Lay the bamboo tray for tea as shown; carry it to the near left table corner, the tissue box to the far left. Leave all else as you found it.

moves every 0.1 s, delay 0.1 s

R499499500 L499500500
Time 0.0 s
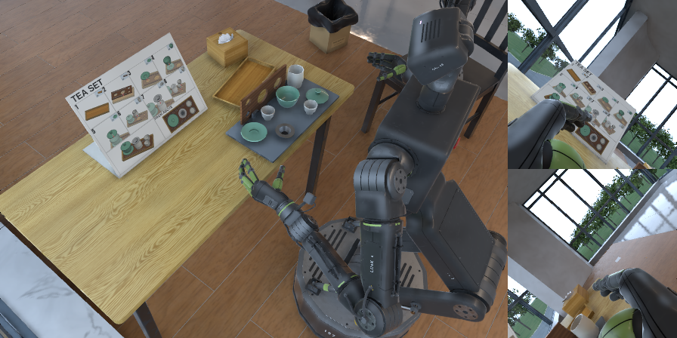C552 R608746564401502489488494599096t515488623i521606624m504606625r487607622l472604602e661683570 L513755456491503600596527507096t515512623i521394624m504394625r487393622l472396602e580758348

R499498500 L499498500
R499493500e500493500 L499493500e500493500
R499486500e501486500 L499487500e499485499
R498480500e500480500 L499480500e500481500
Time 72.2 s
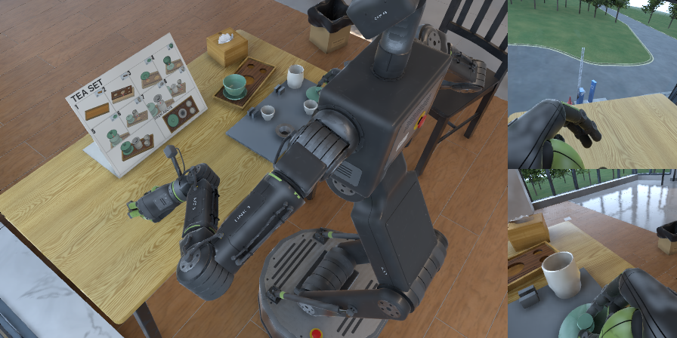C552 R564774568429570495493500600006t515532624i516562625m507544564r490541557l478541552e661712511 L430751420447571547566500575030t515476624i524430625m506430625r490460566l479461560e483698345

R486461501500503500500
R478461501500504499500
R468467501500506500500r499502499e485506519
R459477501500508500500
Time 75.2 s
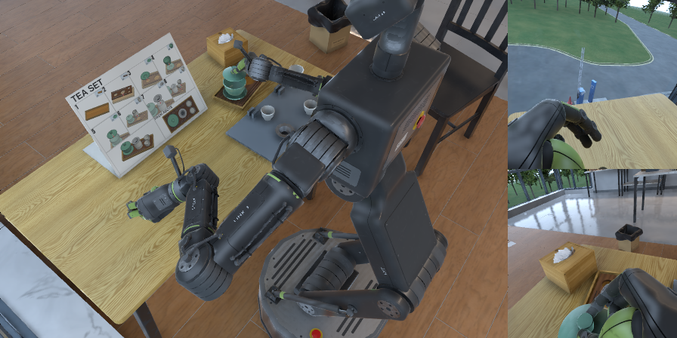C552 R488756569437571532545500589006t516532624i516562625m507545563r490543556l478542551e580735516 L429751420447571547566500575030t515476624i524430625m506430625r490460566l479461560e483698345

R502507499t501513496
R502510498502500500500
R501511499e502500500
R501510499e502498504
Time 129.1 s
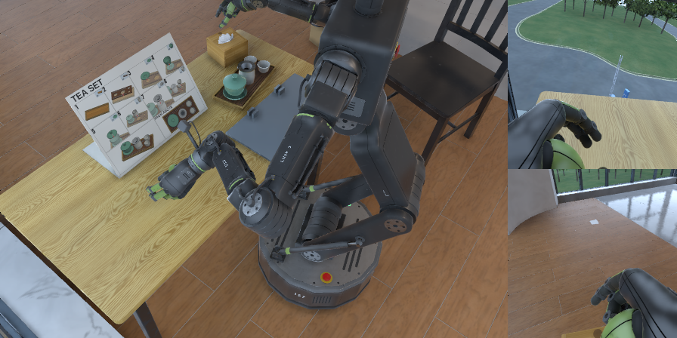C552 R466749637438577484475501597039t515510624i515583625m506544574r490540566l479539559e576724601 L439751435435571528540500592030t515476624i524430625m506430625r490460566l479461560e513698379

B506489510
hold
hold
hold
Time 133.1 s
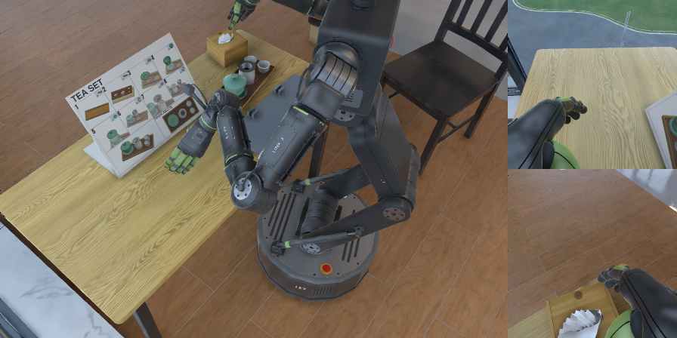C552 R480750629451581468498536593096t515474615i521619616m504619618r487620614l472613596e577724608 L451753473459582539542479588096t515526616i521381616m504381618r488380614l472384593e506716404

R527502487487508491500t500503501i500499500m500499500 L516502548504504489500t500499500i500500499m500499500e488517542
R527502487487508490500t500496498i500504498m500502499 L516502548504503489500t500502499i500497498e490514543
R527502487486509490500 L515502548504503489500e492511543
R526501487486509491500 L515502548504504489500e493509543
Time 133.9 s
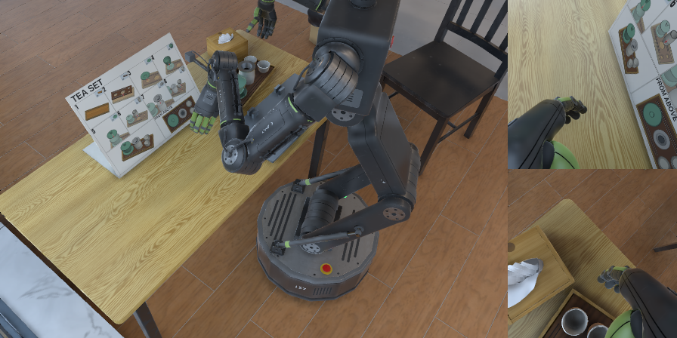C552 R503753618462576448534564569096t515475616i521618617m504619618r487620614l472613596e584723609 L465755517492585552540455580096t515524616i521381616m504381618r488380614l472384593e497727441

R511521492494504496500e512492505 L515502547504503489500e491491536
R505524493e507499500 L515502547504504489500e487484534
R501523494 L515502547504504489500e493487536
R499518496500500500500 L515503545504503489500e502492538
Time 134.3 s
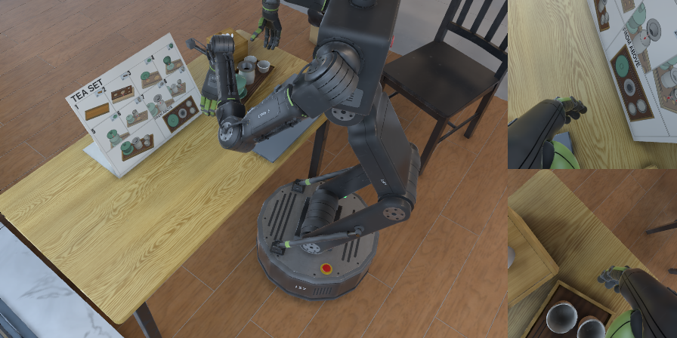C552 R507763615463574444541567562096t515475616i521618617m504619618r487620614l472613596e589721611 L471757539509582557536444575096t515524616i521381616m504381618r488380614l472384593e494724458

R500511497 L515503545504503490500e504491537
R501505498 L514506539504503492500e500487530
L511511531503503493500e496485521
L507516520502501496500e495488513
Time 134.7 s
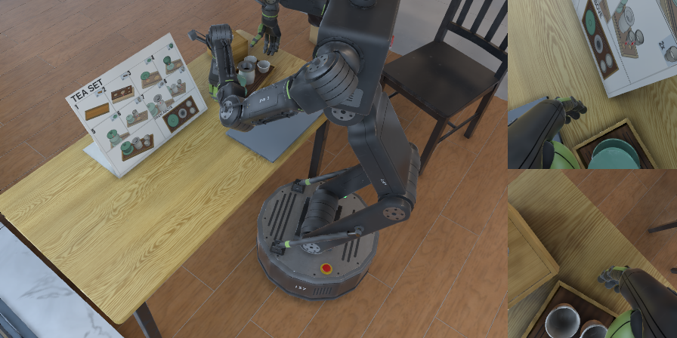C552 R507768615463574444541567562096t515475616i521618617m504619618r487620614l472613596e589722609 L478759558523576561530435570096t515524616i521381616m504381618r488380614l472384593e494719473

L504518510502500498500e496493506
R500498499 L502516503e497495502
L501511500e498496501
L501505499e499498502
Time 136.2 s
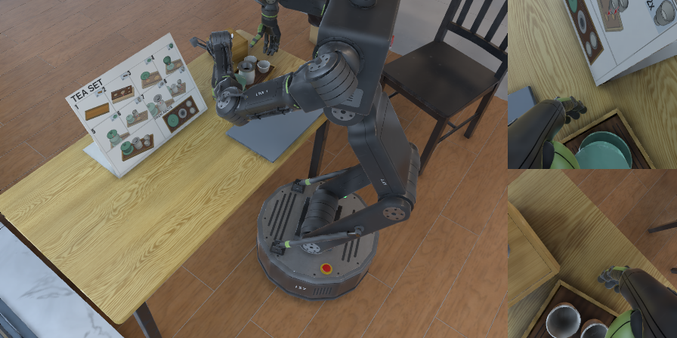C552 R507768614463574444541567562096t515475616i521618617m504619618r487620614l472614595e589722609 L479768563526574562529433568096t515524616i521381616m504381618r488380614l472384593e491715476

R495506493 L504509500500501500500e496494502
R493508491 L504511500e496494503
R493508490 L505510502500501500500e499496505
R494506490 L505508504e501497508
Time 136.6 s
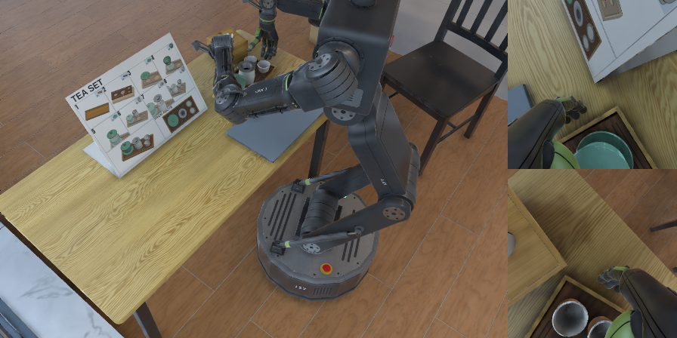C552 R504771611463574444541567562096t515475616i521618617m504619618r487620614l472614595e587724608 L481773563526574561529433568096t515524616i521381616m504381618r488380614l472384593e490714476

R495503491 L506504506e501496509
R496501491 L505501506e500494509
R497499491 L504499506e500494509
R497498492 L504498506e500494509
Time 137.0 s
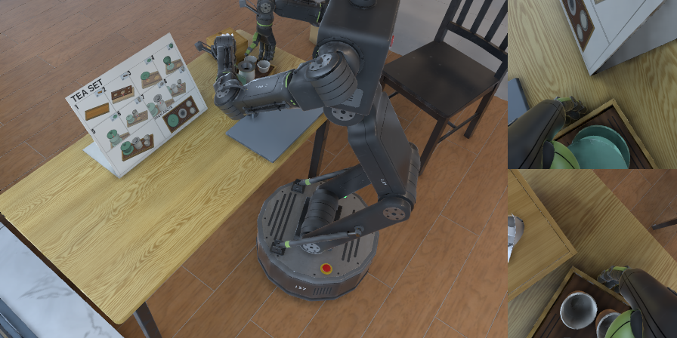C552 R502773608463574444541567562096t515475616i521619616m504620617r487620613l472614595e585726606 L483775566527574561530433568096t515524616i521381616m504381618r488380614l472384593e490712479

R496498491 L505498506e501494509
R495498490499500500500m499497501r500498501 L506498507m499502501e501494509
R495499490m499495502r500496502 L506498506i500502501m499504501r500503501e501496508
R496499490i499495502m499492503r500494503 L506498506i500504502m499506502r500504502e500496506
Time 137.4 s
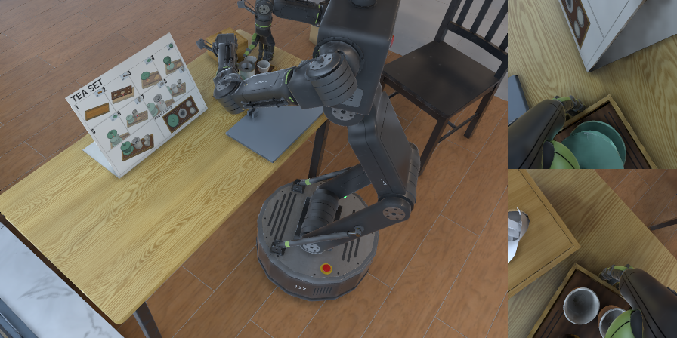C552 R501773606464576445542565563096t515475615i521623614m504625615r487624611l472615595e584727605 L483775568526576560530435569096t515525616i521378615m504376616r488377612l472384593e490709482

Ri499493503m499490504r500493504 Li500505503m500508503r500505503
Ri499492504m499489504r500492505 Li500506503r500507503
Ri500491505m499488505r500491505 Li500507504m500510504r500508504
Ri500490505m499487505r500490505 Lm499511504
Rm500486505r500489505 Li500508504m499512504r499509504
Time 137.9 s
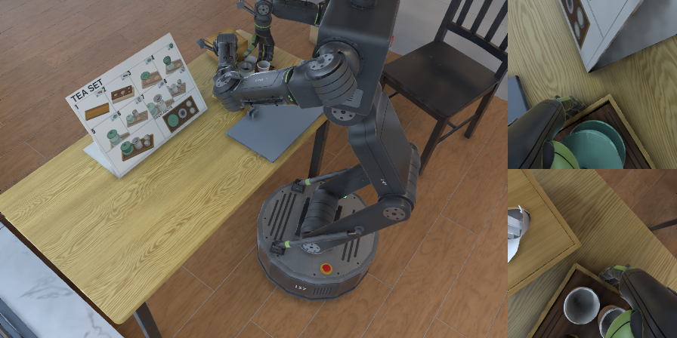C552 R501773606465576446542565564096t515475615i521622614m504624615r487624612l472615594e583727605 L483775568526576559530435570096t515525616i521378615m504376616r488377612l472384593e489708483

Ri499490505m500486505r500489505 Lm499512504e509510502
Ri499490505m499485505r500489505 Li500509504m499513504r500510505e516518502
Ri499490504r500489504 L508498507m500513504r500510505e519520503
Ri499490504m499485504 Li500509504m500514504r500510505e520520504
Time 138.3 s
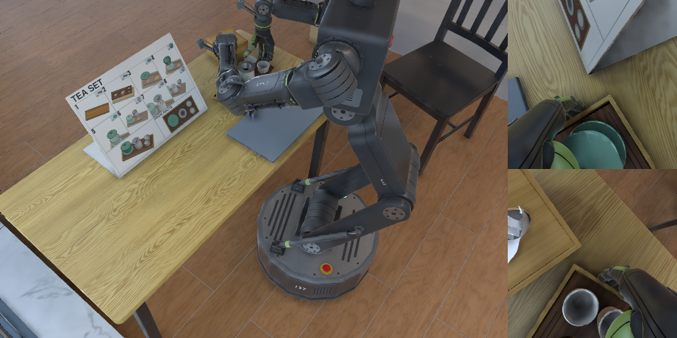C552 R501773606465576446542564564096t515475616i521620616m504622617r487621613l472615594e583727605 L483775568526577559531436570096t515524616i521380615m504378616r488378613l472384593e492711483

Rr500489504 Lm499514505r500510505e522519505
Ri500491504m500486504 Li499509504m499514505r500510505e523517507
Ri500491504m500486504 L509498507504500498500m499515505r499511505e524516508
Li499510505e520512507
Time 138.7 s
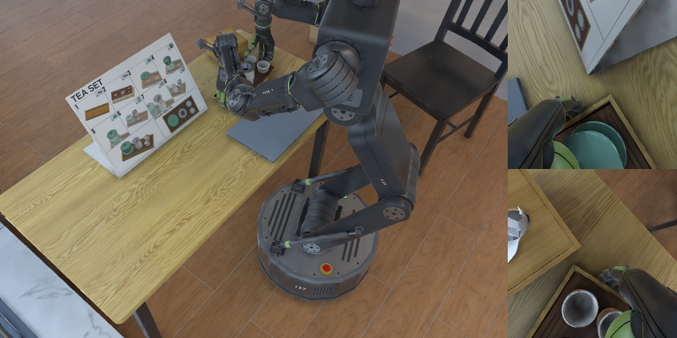C552 R501773606465577446542564564096t515475616i521618616m504620617r487620614l472615594e583727605 L482775567526577558531436571096t515524616i521381616m504379617r488379614l472384593e499719484

Rm499485504r501490504 Li499509504
Lm499515504
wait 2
R495497489 L509496510r499510503
R495495489 L509494511
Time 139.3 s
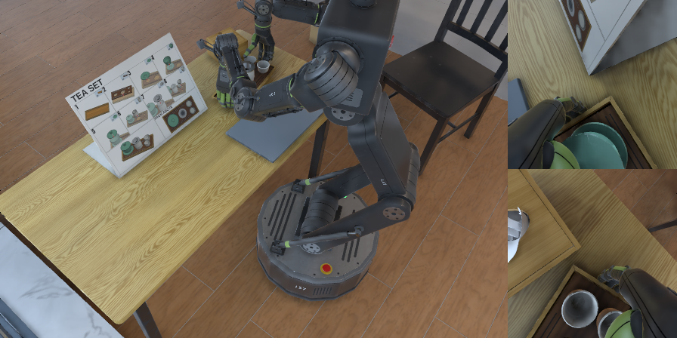C552 R501773606465577446542564564096t515475616i521618616m504620617r488619614l472615594e583727605 L482775567526577558531437571096t515524616i521382617m504380617r488381614l472384593e503721485

R495492488i499491504m499485505 L509490510m499515504e498497503
R495489488m499484505 L509485510e494495501
R494485487i499491504 L509480509505499498500e492493500
R493482486496499503500r500490504 L509478506e491493498
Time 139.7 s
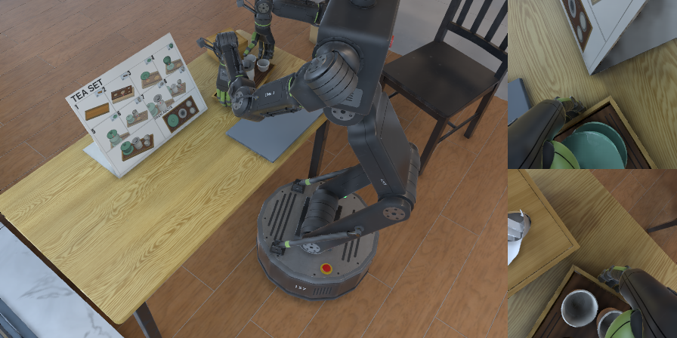C552 R501771606465577447543564564096t515475616i521619616m504620617r488620614l472615594e583726606 L483773567525577558531437571096t515524616i521381616m504380617r487381613l472384593e501720484

R492481481496497503500 L509477501505497498500m500516504r500510504e489494493
R490482476496495503500m499483504r500490505e491497504 L510478494505495498500e487497487
R487484470495493503500e488494507 L510480488505493498500e486498480
R486487466495491502500e486494506 L510483483505491498500i500509504e489501477
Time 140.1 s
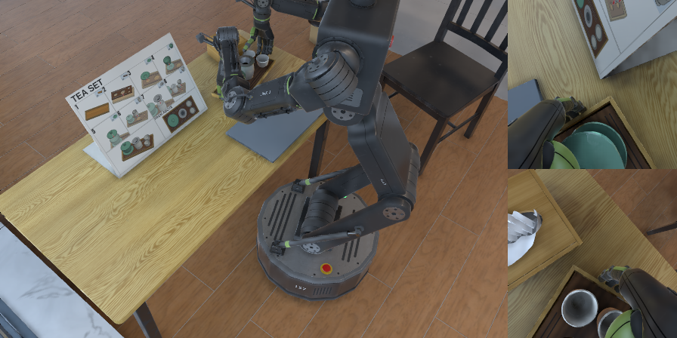C552 R500764603467577446540563566096t515475616i521619616m504620617r488620614l472615594e581724608 L483766563522578559528437572096t515524616i521381616m504380617r487381613l472384593e495718479

R487488465496492502500m499482504e485495505 L510485484505492498500r500510505e495504479
R488490468495493503500e487498501 L510487487505493497500m500517505e499506484
R491493474495494503500i499490504e490500499 L509489494505494497500
R493495478495496502500m499481505r500489504e493500499 L508492501505496498500
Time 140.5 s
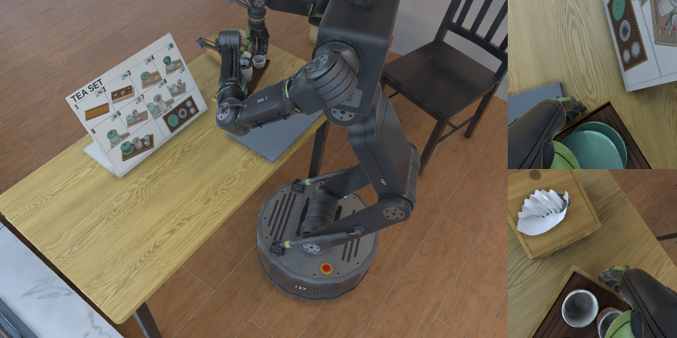C552 R496759594474577442532563570096t515475616i521619616m504620617r488620614l472615594e575721611 L484762552515577561520437575096t515524616i521381616m504379617r487380614l472384593e492719468

Re496501499 L507494506m499519505
hold
Lr500512505
Li500510504m499520504
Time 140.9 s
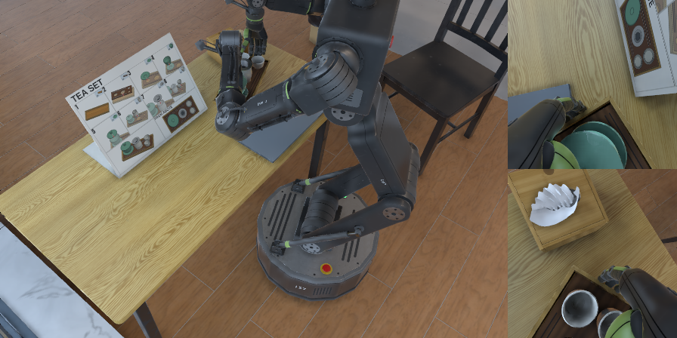C552 R495758592476577441529563572096t515475616i521618616m504620617r487620614l472615594e574720612 L485761550514578562517437576096t515525616i521381616m504379617r488379614l472384593e491720466

Rm499481504
hold
Li500510504m499520504r500512504 B500501502
Rm499480505 B500503503
Lm499520504 B499504504
Li499510504m499520505 B499504504
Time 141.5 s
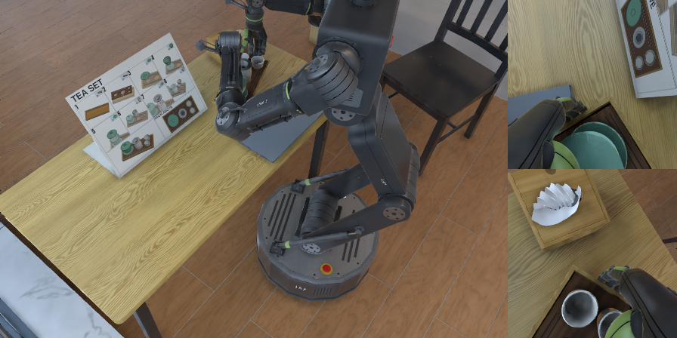C552 R495758591476577441529563572096t515475616i521618616m504620617r487619614l472615594e573720611 L484761549513578561516437576096t515525616i521382616m504380617r488381614l472384593e491720465

B499505506
B499506507
Lm499521505 B498506508
Lr500511505 B498507508
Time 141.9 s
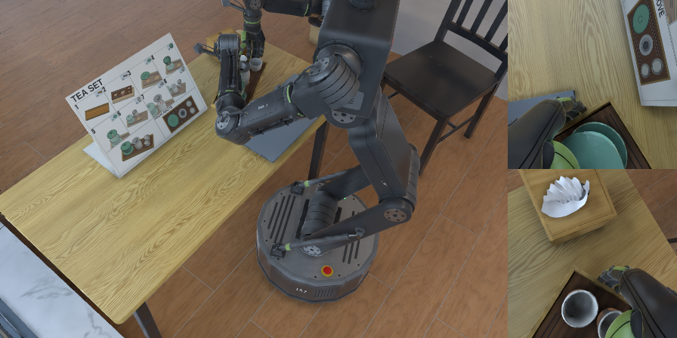C552 R493758588477577441528563572096t515475616i521618616m504620617r487619614l472615594e571720609 L483761545512578562515437576096t515524616i521382616m504380617r488381614l472384593e492720461

B499508509
B499508510
Rm500479505 B498509511
Ri500491504 Li500509504 B498510511
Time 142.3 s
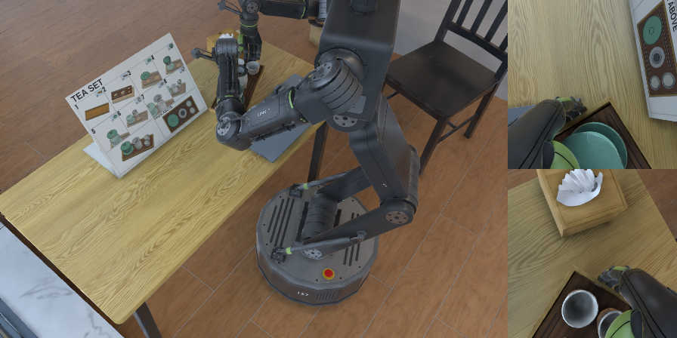C552 R490758582479577440526563573096t515475616i521618616m504620617r487619614l472615594e567720606 L481761539511578562513437577096t515524616i521382616m504380617r488381614l472384593e493720456

B498510511
B498510511
B498510512
B497510512
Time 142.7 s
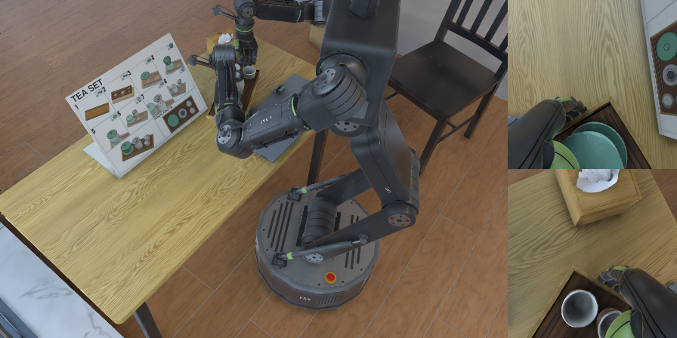C552 R487758575481577440523563574096t515475616i521618617m504620617r488619614l472615594e563720601 L480761531508578562510437577096t515524616i521382616m504380617r488380614l472384593e494720449

Ri499491504m499479505 Lm500522505 B497510512
Lr500511504 B498511512
B498511512
Rm499478505 B498510512
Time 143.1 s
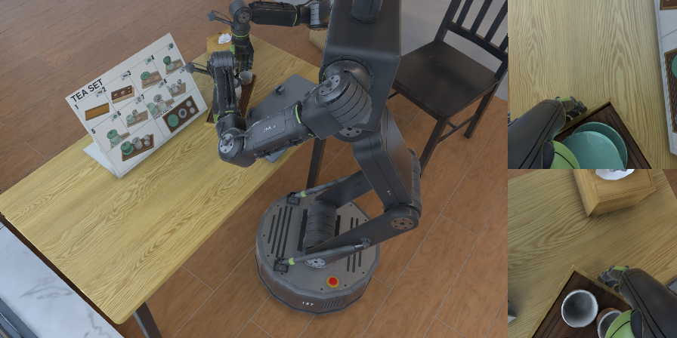C552 R484758567483577439520563575096t515475616i521618617m504620617r488619614l472615594e559720596 L478761523506578563508437577096t515524616i521382616m504380617r488381614l472384593e495720441

Lm499522505 B498509512
Li499509504 B498509511
Lr499511504 B498509510
Ri499491503 B498508510
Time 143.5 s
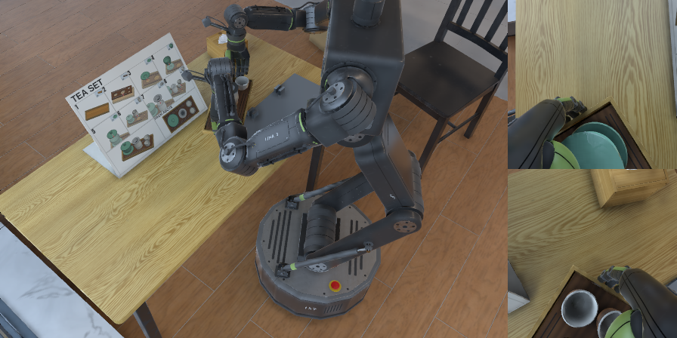C552 R481758559486577438518563575096t515475616i521618617m504620617r488619614l472615594e555720591 L477761515504578563505437578096t515524616i521382617m504381617r488381614l472384593e497720434

B498508509
B499507508
Rr500491503 B499506507
Ri499492504 B499505507
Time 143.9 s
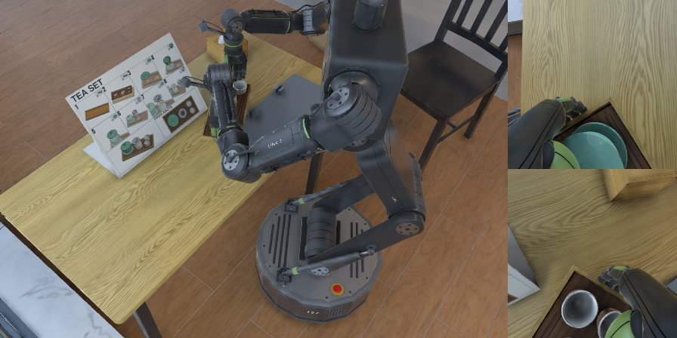C552 R479758553487577438516563576096t515475616i521618616m504619617r487619614l472615594e552720587 L476761509502578563503437578096t515524616i521382617m504381617r487381614l472384593e498720428

Lr500510504 B499505506
Rm499478505r500491504 B499504505
B499503503
Li500508504 B500502502
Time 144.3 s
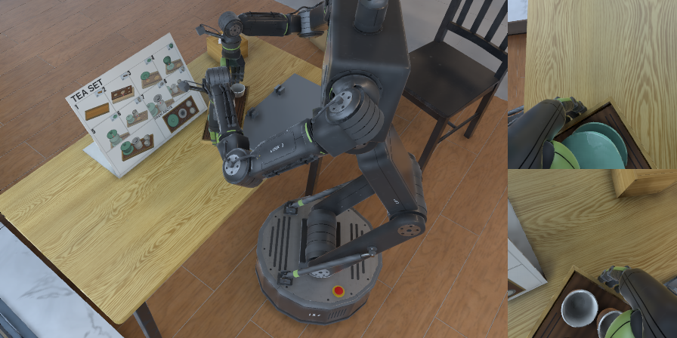C552 R478758549488577438514563576096t515475616i521618617m504620617r487619613l472615594e551720584 L476761505501578563501437578096t515524616i521382617m504381617r487381614l472384593e500720425

Rm499477505 Li500508503
hold
Ri500492503 B500501501
Rm500477505 B499502502
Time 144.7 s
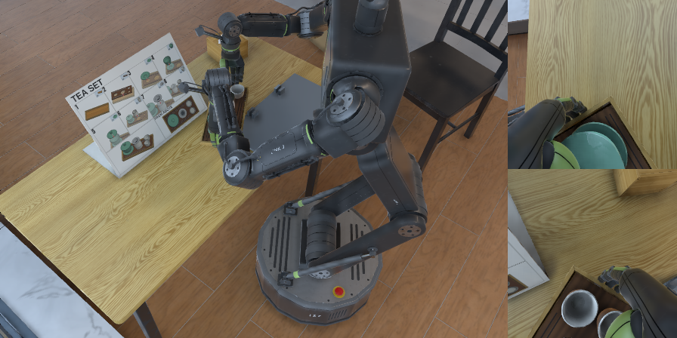C552 R478758548489577438514563576096t515475616i521618617m504620617r487619614l472615594e550720584 L476761504501578563501437578096t515524616i521382617m504381617r487381614l472384593e500720424

Lm500523505 B499503503
B499504504
Lr500509504 B499504505
B499505506
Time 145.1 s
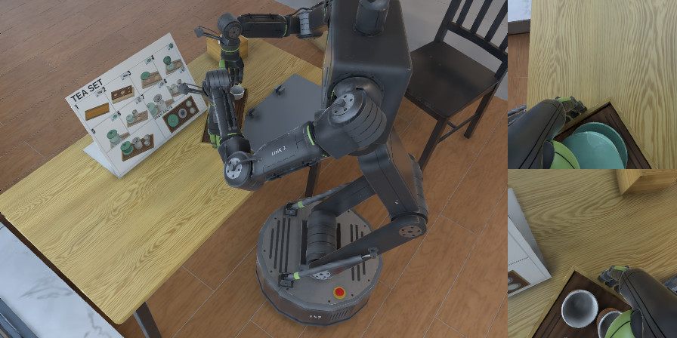C552 R477758546489577438513563576096t515475616i521618616m504620617r487619614l472615594e549720582 L476761502500578563500437578096t515524616i521382616m504381617r487381614l472384593e500720422

B499506507
B499507508
B499507509
B498508509
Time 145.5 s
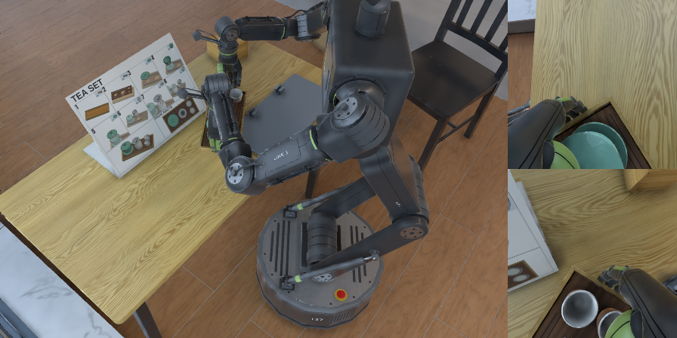C552 R476758542490577437512563576096t515475616i521618616m504620617r487619614l472615594e547720579 L475761498499578563499437578096t515524616i521382616m504381617r488381614l472384593e502720418

Rm499476505 B498508510
Li499507504 B498509511
B498509511
B498510511
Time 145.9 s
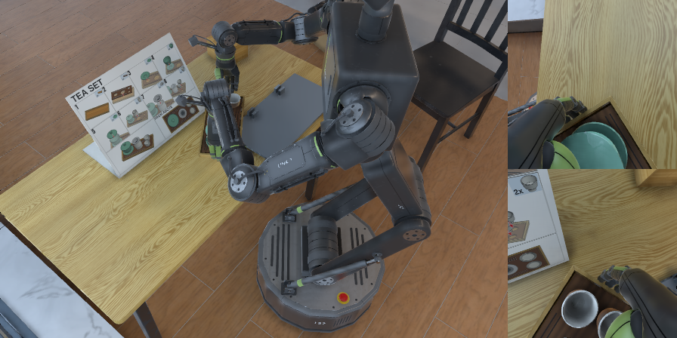C552 R474758535492577437509563577096t515475616i521618616m504619617r487619614l472615594e544720575 L475761491497578563496437578096t515524616i521382616m504380617r488380614l472384593e504720412

Li499508503 B498510511
B498511512
Rr500492505 B498510512
Ri499493504 Lm499524504 B498510512
